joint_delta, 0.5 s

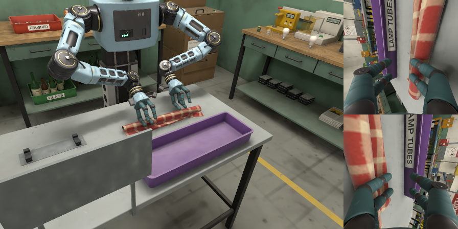R joints 65 36 -114 120 -7 -84 110, 465 -96 59, 85 0 -52, 52 0 85, 35, tips 18 -26 131, 19 26 131, -19 26 131, -19 -24 131. L joints 63 41 -115 127 -12 -87 110, 435 113 67, 86 0 -51, -51 -1 -86, 36, tips 18 26 132, 19 -26 131, -19 -26 131, -19 26 131. Torso joints 719. Base. Camera 1205 -506 673, -67 48 -56, 54 84 6

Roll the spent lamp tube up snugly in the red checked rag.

R517501516484522524487504t500496501i500500500m500500500r500494500 L512489515440524554498500t500499500i500500500m500499500r500500500
